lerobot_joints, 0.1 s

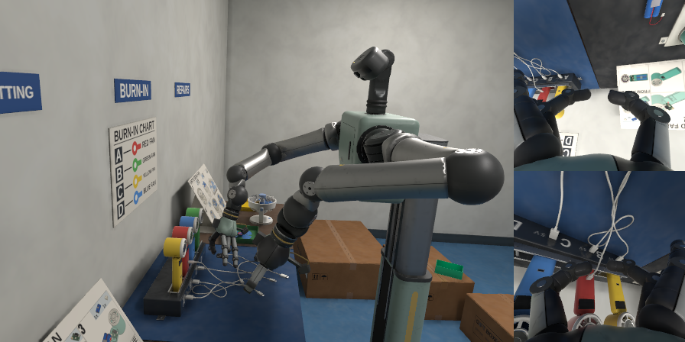R joints 68 21 -88 89 -60 -28 19, 572 18 120, 29 26 -92, -61 79 3, 19, tips 0 -19 129, 23 99 132, 0 17 131, -23 99 132. L joints 65 101 -77 131 -51 -11 12, 426 417 253, 44 -12 -89, 26 97 -1, 23, tips 0 21 129, 23 -102 129, 0 -19 131, -23 -101 131. Torso joints 853. Base. Camera 403 1210 724, 3 -97 -23, -100 -4 5
{"right_j1.pos": 68.1, "right_j2.pos": 21.0, "right_j3.pos": -87.9, "right_j4.pos": 88.8, "right_j5.pos": -59.6, "right_j6.pos": -28.1, "right_j7.pos": 19.1, "right_grip.pos": 15, "right_thumb_x.pos": 0.0, "right_thumb_y.pos": -19.0, "right_thumb_z.pos": 128.6, "right_index_x.pos": 23.0, "right_index_y.pos": 98.9, "right_index_z.pos": 132.0, "right_middle_x.pos": 0.0, "right_middle_y.pos": 17.2, "right_middle_z.pos": 130.5, "right_ring_x.pos": -23.0, "right_ring_y.pos": 99.1, "right_ring_z.pos": 131.6, "left_j1.pos": 65.0, "left_j2.pos": 100.9, "left_j3.pos": -76.9, "left_j4.pos": 131.3, "left_j5.pos": -51.3, "left_j6.pos": -10.6, "left_j7.pos": 12.0, "left_grip.pos": 18, "left_thumb_x.pos": 0.0, "left_thumb_y.pos": 21.1, "left_thumb_z.pos": 128.8, "left_index_x.pos": 23.0, "left_index_y.pos": -102.1, "left_index_z.pos": 129.2, "left_middle_x.pos": 0.0, "left_middle_y.pos": -19.2, "left_middle_z.pos": 130.5, "left_ring_x.pos": -23.0, "left_ring_y.pos": -100.5, "left_ring_z.pos": 131.1, "t1.pos": 852.9, "forward.pos": 0.0, "left.pos": 0.0, "turn_left.pos": 0.0}

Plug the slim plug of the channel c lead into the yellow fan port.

{"right_j1.pos": 68.0, "right_j2.pos": 25.9, "right_j3.pos": -89.4, "right_j4.pos": 92.0, "right_j5.pos": -56.1, "right_j6.pos": -20.5, "right_j7.pos": 3.6, "right_grip.pos": 15, "right_thumb_x.pos": 0.0, "right_thumb_y.pos": -19.4, "right_thumb_z.pos": 128.6, "right_index_x.pos": 23.0, "right_index_y.pos": 101.9, "right_index_z.pos": 129.0, "right_middle_x.pos": 0.0, "right_middle_y.pos": 17.3, "right_middle_z.pos": 130.4, "right_ring_x.pos": -23.0, "right_ring_y.pos": 101.8, "right_ring_z.pos": 129.1, "left_j1.pos": 65.0, "left_j2.pos": 100.9, "left_j3.pos": -76.9, "left_j4.pos": 131.2, "left_j5.pos": -51.4, "left_j6.pos": -10.6, "left_j7.pos": 12.0, "left_grip.pos": 18, "left_thumb_x.pos": 0.0, "left_thumb_y.pos": 21.2, "left_thumb_z.pos": 128.9, "left_index_x.pos": 23.0, "left_index_y.pos": -101.7, "left_index_z.pos": 129.8, "left_middle_x.pos": 0.0, "left_middle_y.pos": -19.2, "left_middle_z.pos": 130.4, "left_ring_x.pos": -23.0, "left_ring_y.pos": -103.2, "left_ring_z.pos": 128.5, "t1.pos": 852.9, "forward.pos": 0.0, "left.pos": 0.0, "turn_left.pos": 0.0}
